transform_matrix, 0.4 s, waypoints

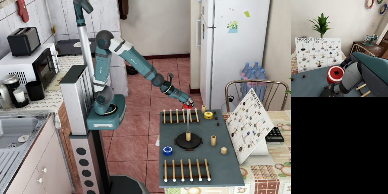R 547 -6 293, 32 40 -86, 78 -63 0, 34, tips 16 13 124, 15 79 125, 6 44 63. Base. Camera 531 -1474 1192, -13 86 -50, 99 11 -8
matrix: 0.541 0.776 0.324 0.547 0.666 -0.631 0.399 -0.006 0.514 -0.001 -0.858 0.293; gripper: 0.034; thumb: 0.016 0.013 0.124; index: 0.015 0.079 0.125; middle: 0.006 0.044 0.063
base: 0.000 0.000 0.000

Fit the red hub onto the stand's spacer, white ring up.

matrix: 0.541 0.776 0.324 0.547 0.666 -0.631 0.399 -0.006 0.514 0.000 -0.858 0.285; gripper: 0.019; thumb: 0.016 0.024 0.123; index: 0.016 0.068 0.124
